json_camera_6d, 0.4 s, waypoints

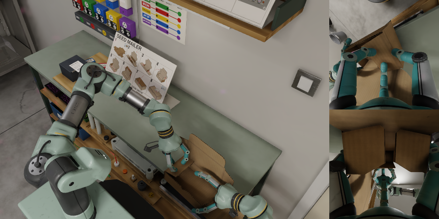R 150 301 1159, -67 -14 73, -74 5 -67, 142, tips 0 -77 146, 82 48 138, -58 34 148. L 50 221 1208, 28 84 46, -64 -19 75, 38, tips 0 28 145, 25 -15 145, -21 -12 144. Base. Camera 1106, 0 -69 -72
{"right": {"position": [0.150, 0.301, 1.159], "rotation": [-0.057, 0.990, 0.131, -0.740, 0.047, -0.671], "gripper": 0.142, "thumb": [0.000, -0.077, 0.146], "index": [0.082, 0.048, 0.138], "middle": [-0.058, 0.034, 0.148]}, "left": {"position": [0.050, 0.221, 1.208], "rotation": [-0.717, 0.502, -0.483, -0.637, -0.191, 0.747], "gripper": 0.038, "thumb": [0.000, 0.028, 0.145], "index": [0.025, -0.015, 0.145], "middle": [-0.021, -0.012, 0.144]}, "base": [0.000, 0.000, 0.000]}

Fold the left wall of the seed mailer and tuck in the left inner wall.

{"right": {"position": [0.150, 0.302, 1.159], "rotation": [-0.058, 0.990, 0.130, -0.740, 0.045, -0.671], "gripper": 0.142, "thumb": [0.000, -0.077, 0.147], "index": [0.080, 0.047, 0.139], "middle": [-0.060, 0.036, 0.148]}, "left": {"position": [0.051, 0.222, 1.210], "rotation": [-0.723, 0.501, -0.475, -0.635, -0.212, 0.743], "gripper": 0.047, "thumb": [0.000, 0.032, 0.146], "index": [0.028, -0.016, 0.146], "middle": [-0.026, -0.015, 0.146]}, "base": [0.000, 0.000, 0.000]}
